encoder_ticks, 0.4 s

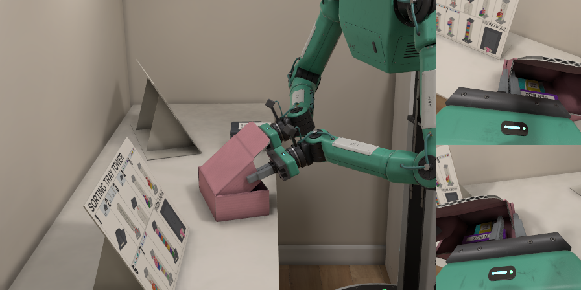R joints 10 32 -68 113 -49 -70 88, 480 -111 121, 94 -3 -33, -4 -100 -3, 22. L joints 10 28 -64 109 -49 -65 84, 502 92 114, 94 -1 -34, -1 -100 2, 2. Torso joints 812. Base. Camera 980 1708 812, -22 -92 -34, -97 24 -3
2164,2409,1280,3334,1486,1247,3049,22,2157,2371,1322,3293,1494,1313,3008,2,812,0,0,2048

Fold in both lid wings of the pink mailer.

2141,2471,1185,3471,1482,1158,2797,30,2157,2371,1322,3290,1490,1316,3014,0,812,0,0,2048
